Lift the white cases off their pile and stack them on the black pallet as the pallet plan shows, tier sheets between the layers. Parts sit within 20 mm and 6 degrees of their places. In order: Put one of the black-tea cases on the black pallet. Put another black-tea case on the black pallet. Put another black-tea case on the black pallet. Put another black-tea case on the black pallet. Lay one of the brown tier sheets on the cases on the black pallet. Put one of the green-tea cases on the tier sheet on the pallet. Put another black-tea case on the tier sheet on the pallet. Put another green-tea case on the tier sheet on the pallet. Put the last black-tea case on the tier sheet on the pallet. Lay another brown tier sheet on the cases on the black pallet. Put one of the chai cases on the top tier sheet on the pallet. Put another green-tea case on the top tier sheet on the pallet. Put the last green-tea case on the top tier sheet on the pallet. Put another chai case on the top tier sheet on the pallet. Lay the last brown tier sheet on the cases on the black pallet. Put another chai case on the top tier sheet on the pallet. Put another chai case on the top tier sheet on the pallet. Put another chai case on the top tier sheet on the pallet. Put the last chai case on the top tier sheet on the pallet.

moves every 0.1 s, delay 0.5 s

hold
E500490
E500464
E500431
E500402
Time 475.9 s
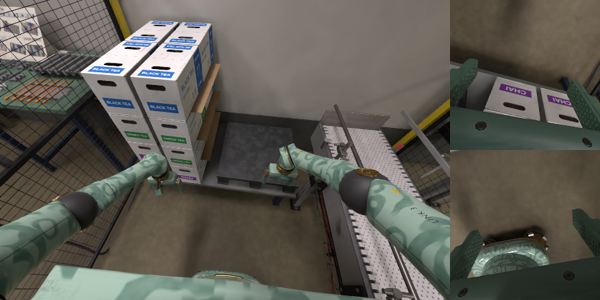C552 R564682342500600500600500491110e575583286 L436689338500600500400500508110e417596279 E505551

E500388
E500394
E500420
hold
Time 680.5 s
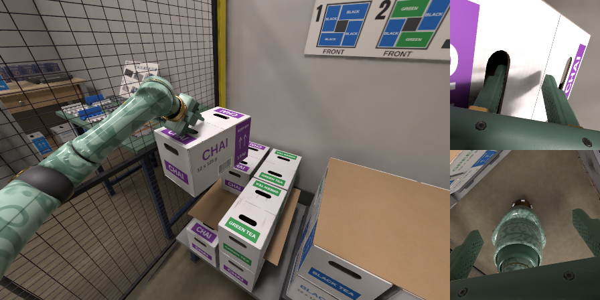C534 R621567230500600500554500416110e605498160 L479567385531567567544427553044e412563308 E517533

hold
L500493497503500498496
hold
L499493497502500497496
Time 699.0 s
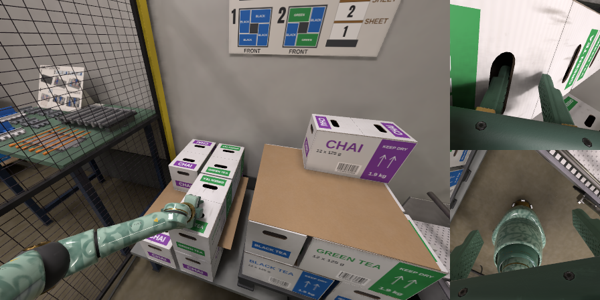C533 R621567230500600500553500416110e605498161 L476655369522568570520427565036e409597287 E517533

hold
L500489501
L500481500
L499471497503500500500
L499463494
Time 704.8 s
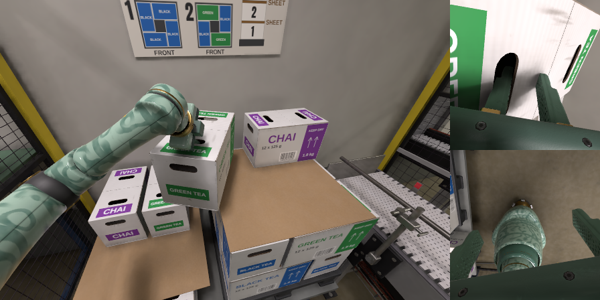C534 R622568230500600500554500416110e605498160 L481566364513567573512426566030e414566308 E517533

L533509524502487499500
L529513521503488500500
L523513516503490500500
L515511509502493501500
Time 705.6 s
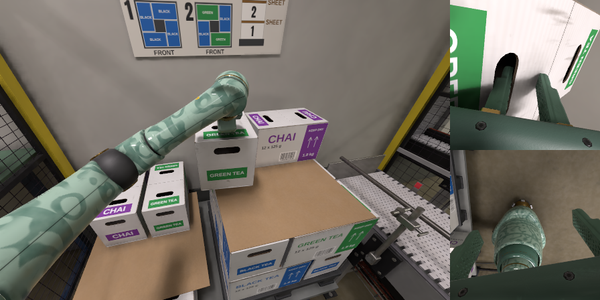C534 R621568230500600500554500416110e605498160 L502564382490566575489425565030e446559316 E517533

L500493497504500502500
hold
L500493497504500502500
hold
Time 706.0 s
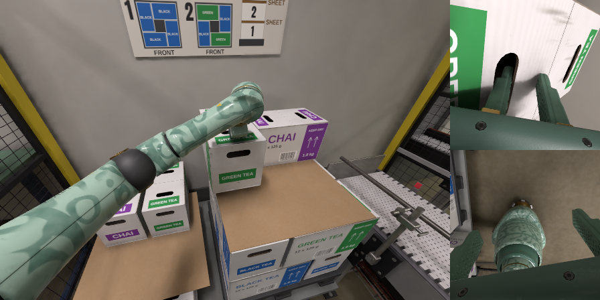C534 R621568230500600500554500416110e605498160 L506570386484567573484426565029e454559315 E517533

hold
L500493498504500501500
hold
L502495498
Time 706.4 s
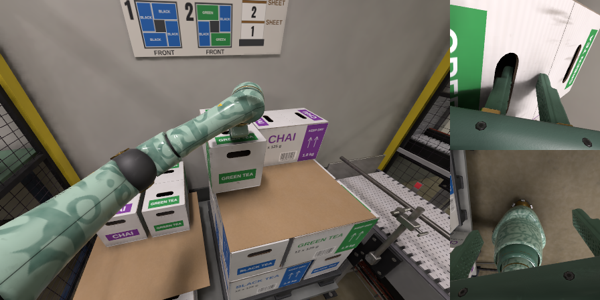C534 R622568230500600500553500416110e605498160 L506570386484567573485426565030e455558315 E517533

L506499499
L509504501503499501500
L510507501
L507507500
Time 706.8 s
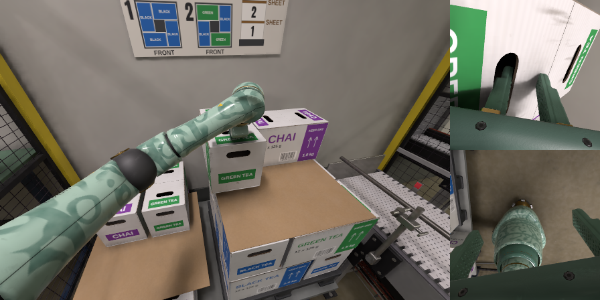C534 R621568230500600500554500416110e605498160 L506570386483567572486426565030e455558315 E517533

L504506498
L500504498503500501500
L499502497
L500499497
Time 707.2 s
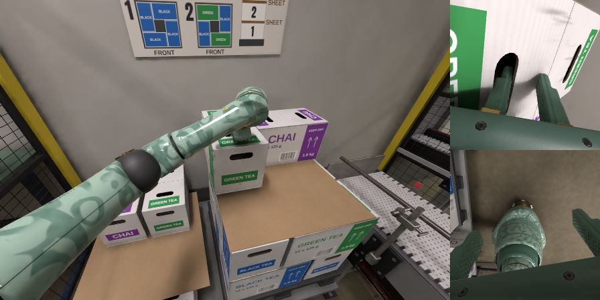C534 R621568230500600500554500416110e605498160 L509573387483567572485426565030e457559315 E517533

hold
L500499498
hold
hold
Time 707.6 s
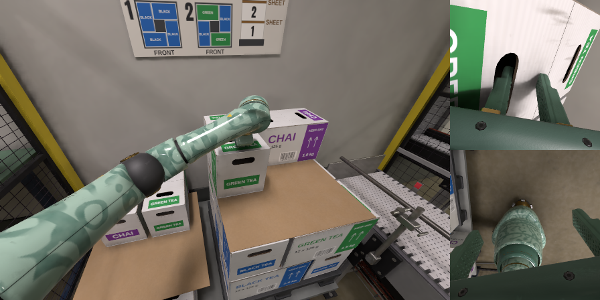C534 R622568230500600500554500416110e605498160 L511578387483567572485426565030e459560314 E517533

L500502499497500500510
L500502498494501499506
L501503495492501499500
L501501492490500498500
L503494488486500497500
L504486483484500497500e511482500
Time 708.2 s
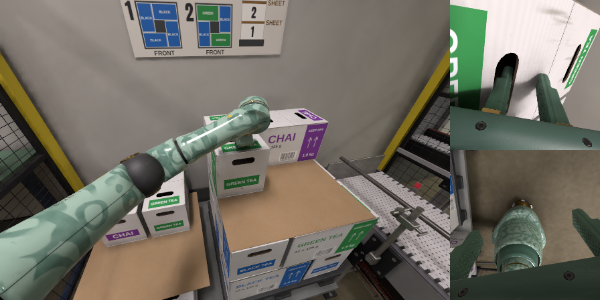C533 R622568230500600500554500416110e605498161 L511578388483567572485426566030e459561315 E517533

L505475479489500498500
L503469479
L488471482
L470477485e469495507
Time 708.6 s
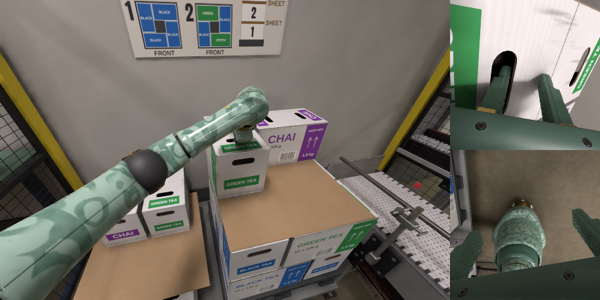C533 R622568230500600500554500416110e605498161 L511578386485577561483437576035e461558315 E517533

L454487490e448491509
L446496494e437488506
L445510497499500500500e438496501
L448520498
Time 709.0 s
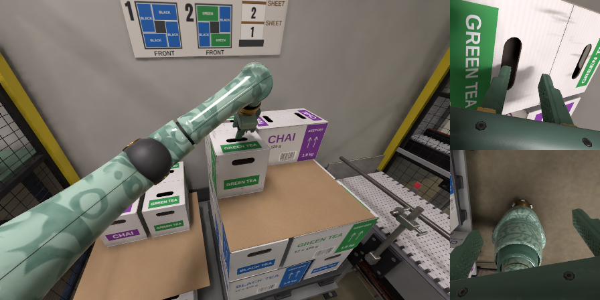C533 R621568230500600500554500416110e605499161 L512569379488585551482447583035e464552315 E517533

L452531499
L456537501
L460541502
L463543502
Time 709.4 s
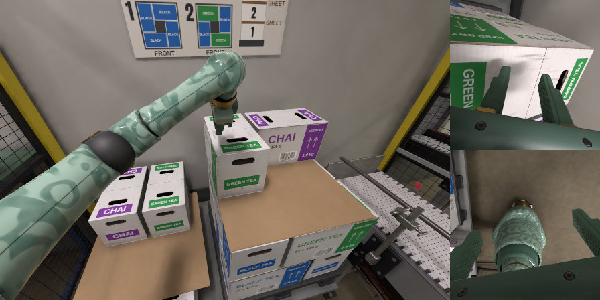C533 R622568230500600500553500416110e605499161 L493563374488584552482446582035e445549318 E517533

L465544501e472530482
L466544502e474528480
L466545503e475523480
L467545503
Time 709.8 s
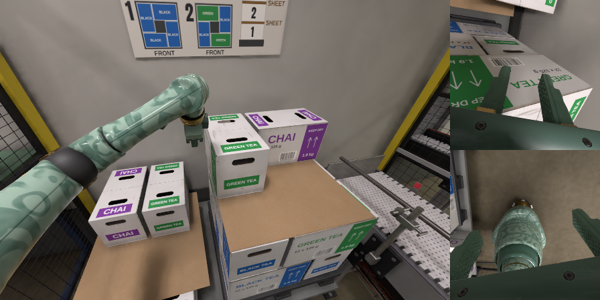C533 R622568230499600500554500416110e605499161 L474576375488585552482447583035e424556314 E517533

L468545502
L469545503
L469546504
L471546505500501500504
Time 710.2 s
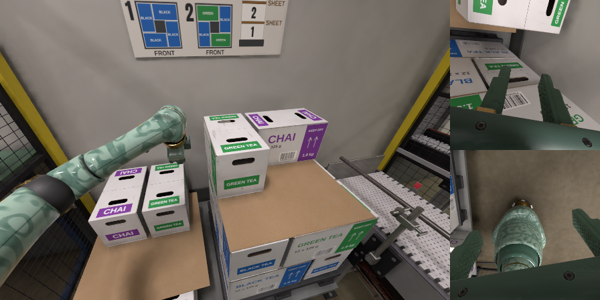C533 R622568230500600500553500416110e605498161 L461593375488585551482447583035e411569307 E517533

L473545507
L476543508500500500504
L483538511
L491531513
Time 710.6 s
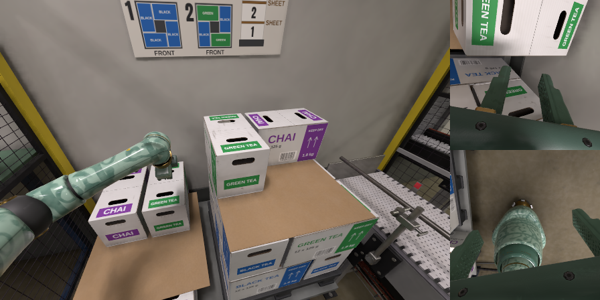C533 R621567230500600500553500416110e605498161 L447613377488585551482448583035e402575299 E517533

L497523513
L500516510
L501508506
hold
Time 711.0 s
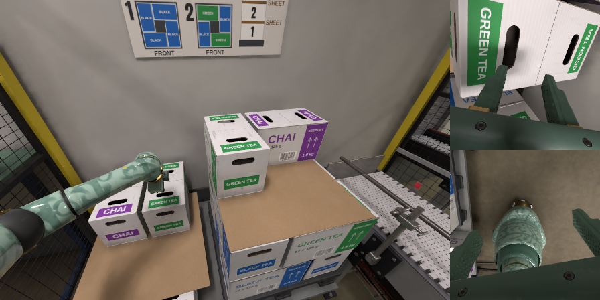C533 R621567230500600500554500416110e605498161 L434634380488585551482448583043e399580294 E517533

L500499500
hold
L500500501
L499502505
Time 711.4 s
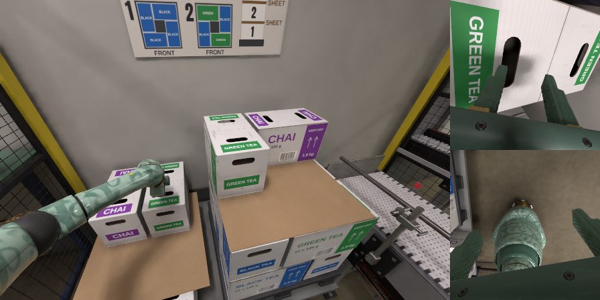C533 R621567230500600500554500416110e605498161 L432644385488585551482448583043e404583295 E517533

L498506508501499499500
L498509509
L498510509
L499510508
L499509507
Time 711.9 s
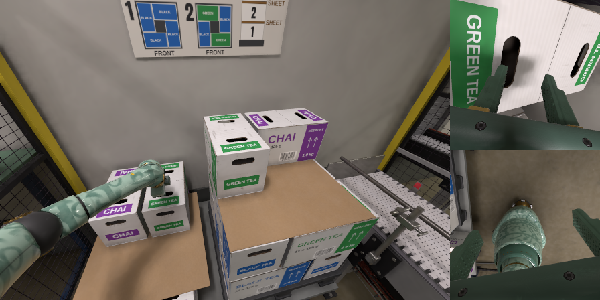C533 R621567230500600500553500416110e605498161 L432644386488585551482448583043e405584295 E517533

L498508508
L497508509501500500500
L498509508504499501500
L498509508508499502500
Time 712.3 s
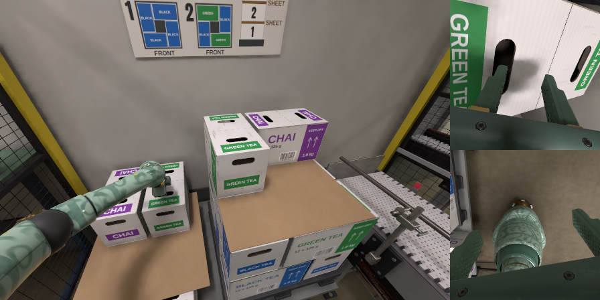C533 R621567230500600500554500416110e605498161 L432648390488585551481447583043e408585297 E517533

L497508508513500503500
L498504506516500504496
L499500503516500503500
L500498502513500503496
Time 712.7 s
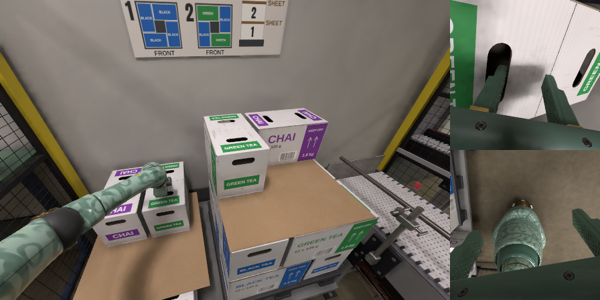C533 R621567230500600500554500416110e605498161 L431652393488585552481447583044e413586299 E517533

L500498501508500502500
L500498501504500501496
hold
L499497502503500501496
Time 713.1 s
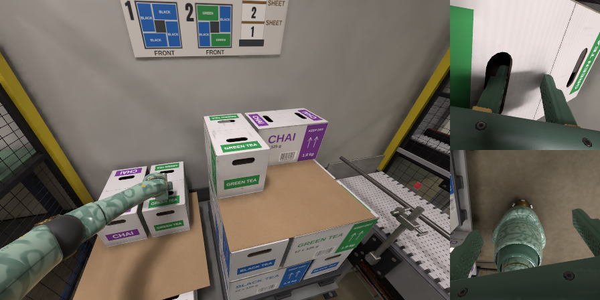C533 R621567230500600500554500416110e605498161 L430655396484573566483432571040e414589297 E517533

hold
L499496502503500501496
hold
hold
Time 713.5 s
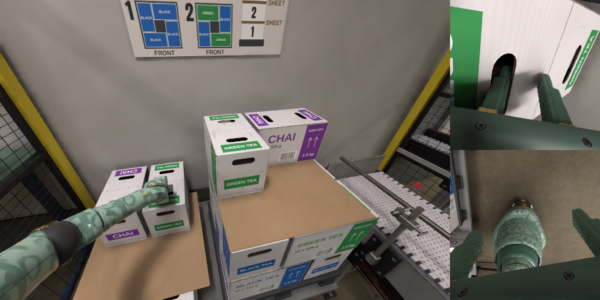C533 R621567230500600500554500416110e605498161 L430655395483568571484427566033e412591294 E517533

L500489502
L500480500
L501470497
L501462494506500500500
L503452492
L504449492e479487494
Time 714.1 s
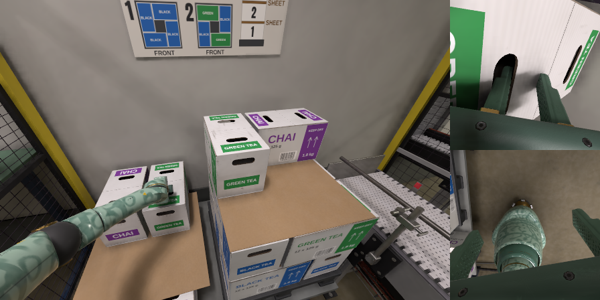C533 R621567230500600500554500416110e605498161 L430655395483568571484427566031e412591294 E517533

L505446497e484485499
L505444503e489486502
L505440506e493486505
L506436508e496486507
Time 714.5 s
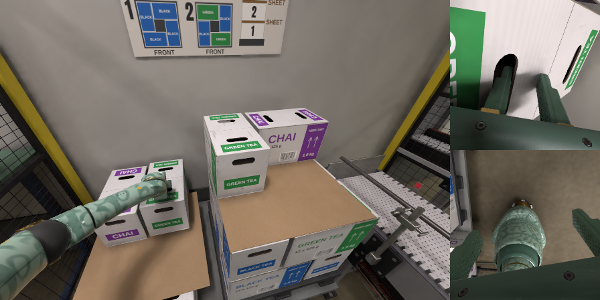C534 R622567230500600500553500416110e605498160 L431646392483570569484429568031e408589293 E517533

L505433506508499500500e497485508
L506433503508498501500e498485508
L505432501e499484508
L505432500507499500500e500484508
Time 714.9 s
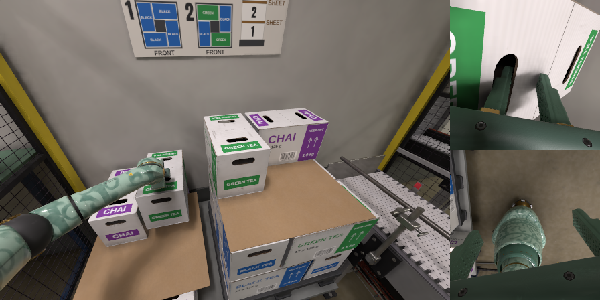C534 R622568230500600500554500416110e605498160 L433628391483571569484429569030e402583293 E517533

L505432499e501483508
L505433498507499500500e503482509
L505432499508498500500e505482510
L505432499e508481511
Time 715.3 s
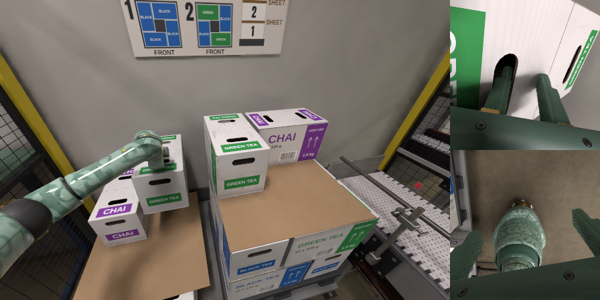C534 R622567230500600500553500416110e605498160 L435604392481571568484429569030e402576297 E517533

L505433499507499501500e510479512
L506433499507499500500e511477511
L506433498507498500500e514475511
L506432498
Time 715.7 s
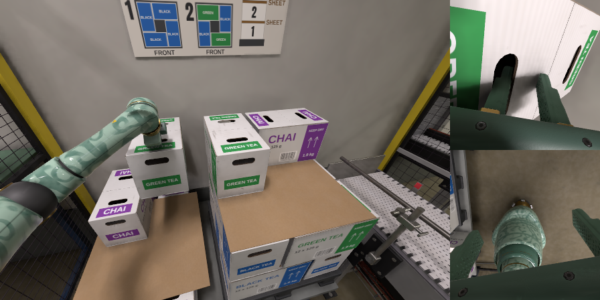C534 R622567230500600500554500416110e605498160 L437581392481571568482429568030e404569302 E517533

L506432497507498501500
L507433497507498501500
L507437496506498501500
L507442496
